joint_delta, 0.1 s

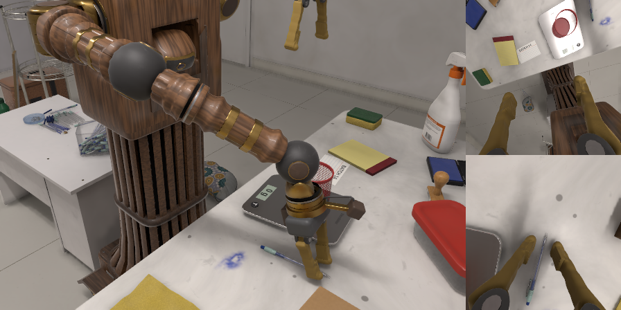R joints 93 10 50 52 -70 -46 30, 657 -130 26, 28 5 -96, 17 -99 -1, 28. L joints 161 3 24 99 -12 -64 27, 425 122 345, 0 0 -100, 0 -100 0, 100. Torso joints 337. Camera 914 -640 591, -58 63 -52, 73 68 0

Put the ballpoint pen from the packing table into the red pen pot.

R484494496485501510495500 L499500500499500500500500
